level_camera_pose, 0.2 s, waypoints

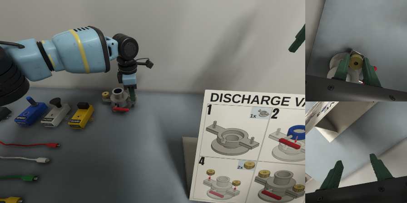R 388 104 295, 0 100 0, -87 0 49, 60. L -89 344 408, 1 100 0, 15 -1 -99, 28. Base. Camera 419, 0 69 73, 100 0 0
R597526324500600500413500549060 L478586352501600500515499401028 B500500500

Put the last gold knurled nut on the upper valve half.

L477586352501600500475500403019
